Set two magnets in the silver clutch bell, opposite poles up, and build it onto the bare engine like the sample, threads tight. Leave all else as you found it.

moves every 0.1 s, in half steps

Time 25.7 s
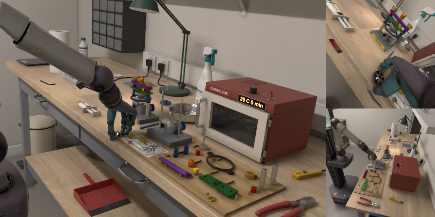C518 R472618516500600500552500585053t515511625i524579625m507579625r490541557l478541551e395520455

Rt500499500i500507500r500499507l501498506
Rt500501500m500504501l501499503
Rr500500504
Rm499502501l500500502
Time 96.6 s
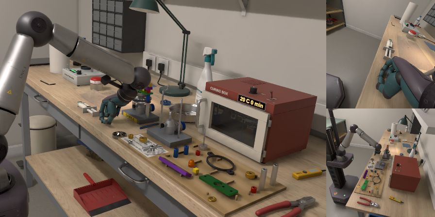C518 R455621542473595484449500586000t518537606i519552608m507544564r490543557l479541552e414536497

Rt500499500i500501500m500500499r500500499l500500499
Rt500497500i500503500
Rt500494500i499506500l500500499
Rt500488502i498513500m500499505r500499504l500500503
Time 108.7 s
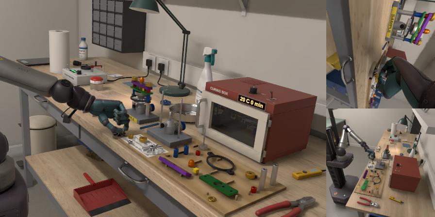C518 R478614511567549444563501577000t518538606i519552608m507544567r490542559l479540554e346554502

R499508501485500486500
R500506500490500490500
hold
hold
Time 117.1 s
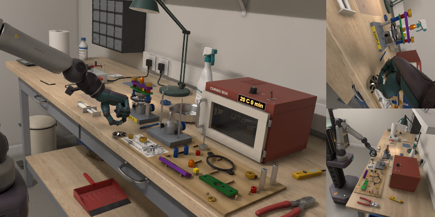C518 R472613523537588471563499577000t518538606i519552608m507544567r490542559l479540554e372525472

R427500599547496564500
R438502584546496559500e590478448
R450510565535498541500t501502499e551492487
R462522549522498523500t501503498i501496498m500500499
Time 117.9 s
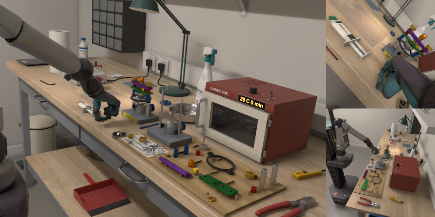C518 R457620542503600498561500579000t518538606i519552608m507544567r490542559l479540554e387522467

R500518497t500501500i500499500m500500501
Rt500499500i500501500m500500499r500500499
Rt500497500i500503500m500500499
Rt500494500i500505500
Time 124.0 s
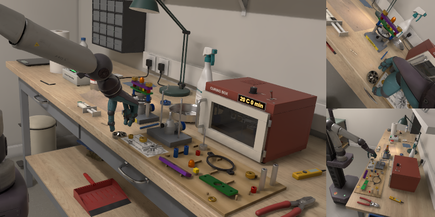C518 R474609514500600500558500582058t515511624i524583626m506584625r490540566l479539560e398521438

Re476496538
Re477496536
hold
Re487498526
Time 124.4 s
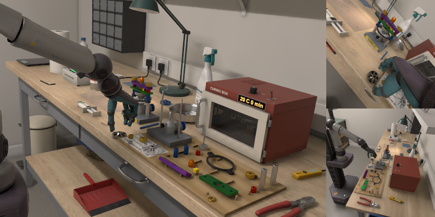C518 R473609514500600500558500582058t515511624i524583626m506584625r490540566l479539560e395520443

hold
Re489498520
hold
hold
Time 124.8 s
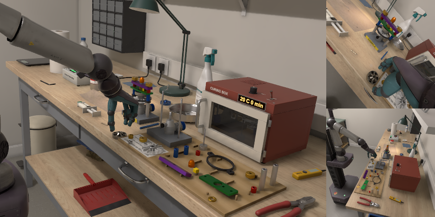C518 R474609514500600500558500582058t515511624i524583626m506584625r490540566l479539560e393520446

Re495500511
hold
hold
hold
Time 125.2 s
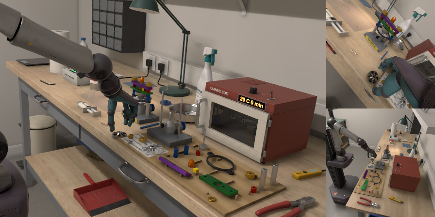C518 R473609514500600500558500582058t515511624i524583626m506584625r490540566l479539560e392520447

hold
hold
hold
R496510504
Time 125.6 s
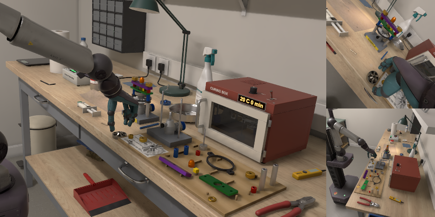C518 R473609514500600500558500582058t515511624i524583626m506584625r490540566l479539560e392520448

R493522510
R493532510
R496536507
R497534503
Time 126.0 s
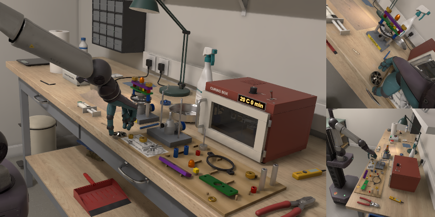C518 R473614515500600500558500582058t515511624i524583626m506584625r490540566l479539560e393520450

R500532500
hold
R500512497
hold
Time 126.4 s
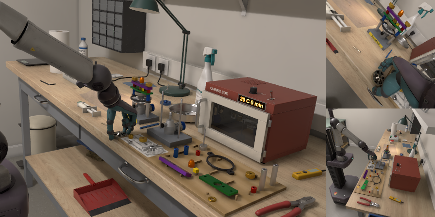C518 R473618515500600500558500582058t515511624i524583626m506584625r490540566l479539560e394520454

Rt500505500i500496500m500495500
hold
Ri500496500m500495500
Rt500504500i500495500m500495500
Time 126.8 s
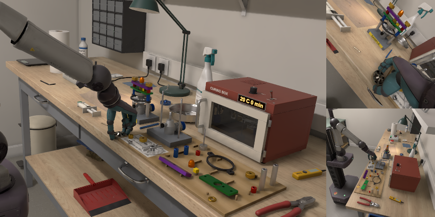C518 R473618515500600500558500582049t515515625i524580626m506578625r490540566l479539560e394520454

Rt500504500m500495500
Rt500504500i500495500m500495500
Rt500499500i500494500m500500499
Ri500494500m500501500
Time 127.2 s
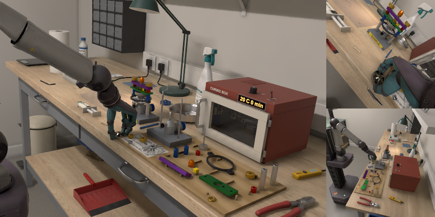C518 R473618515500600500558500582045t515516625i524576626m506576625r490540566l479539560e394520453

Ri500497500
Rt500506499i500498499m500497500r500500499l500500499
Rt501511499i499496499m500495499r500500497l501500497
Rm500495499
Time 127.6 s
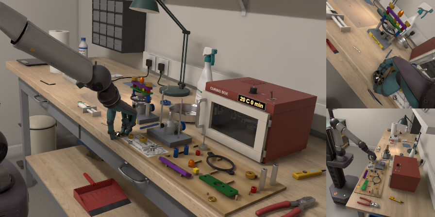C518 R473618515500600500558500582043t515517624i524576626m506575625r490540565l479539559e394520453

Ri499494499r500500497l501501497
Rm500495499r500500497l501500497
Rr500500497l500500498
Rt500509499r500500497l500500498
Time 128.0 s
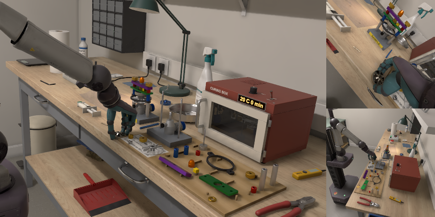C518 R473618515500600500558500582043t515517625i524575625m506575625r490540560l479539555e394520454

hold
Rr500501497l500501498
hold
hold
R497498503500506500500r500501498l500501498
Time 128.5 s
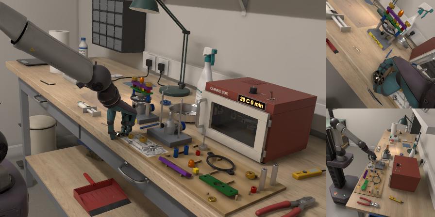C518 R473618515500600500558500582043t515517625i524575625m506575625r490541558l479540553e394520454

R495496506500514500500
R493494507500520500500
R492492509501522501500r499502499l500501500
R495494509500524500500
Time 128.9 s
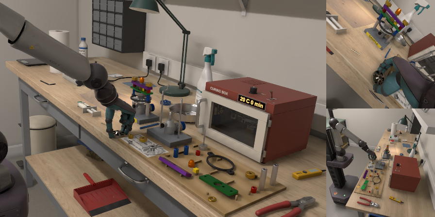C518 R471617517500600500566500575043t515517625i524575625m506575625r490543556l478542551e393520452

R493494507500526500500
R495496506500528500500
R496496504500532500500
R497498503500532500500
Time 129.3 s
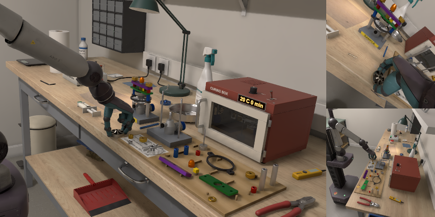C518 R471617518500600499577501564043t515517625i524575625m506575625r490543556l478542551e393520450

R499498504501534499500
R497498503501534499500
R497498503501534499500
R497498503500538500500
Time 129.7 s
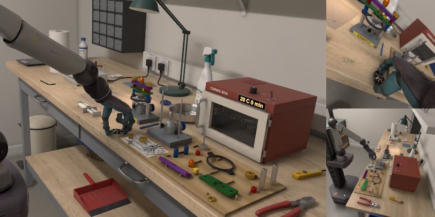C518 R470617518500600500587500549043t515517625i524575625m506575625r490543556l478542551e393520449

R497498506500542500500
R497498506500544500500
R497498506500546500500
R496498504501550499500
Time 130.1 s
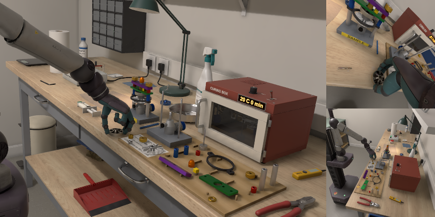C518 R470617520500600499596501527043t515517625i524575625m506575625r490543556l478542551e393520452

R496498504501554499500
R495498506501560499500
R493498507500568500500
R495498509500574500500
